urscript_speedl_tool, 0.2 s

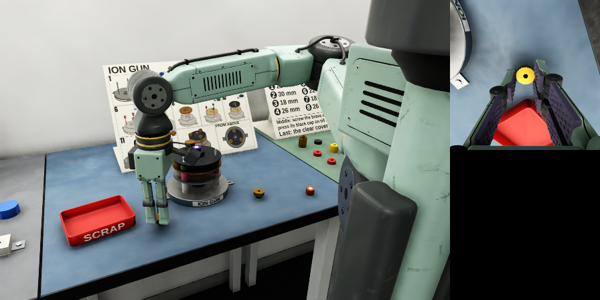R -129 382 560, 0 100 0, -7 0 -100, 22. Base. Camera 418, 0 40 92, 100 -1 0

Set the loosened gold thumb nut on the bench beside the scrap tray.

speedl(in_tool([0.001, -0.001, 0.018, -0.02, 0.00, 0.02]), a=5)
rq_move(218)
set_base([0.000, 0.000, 0.00])
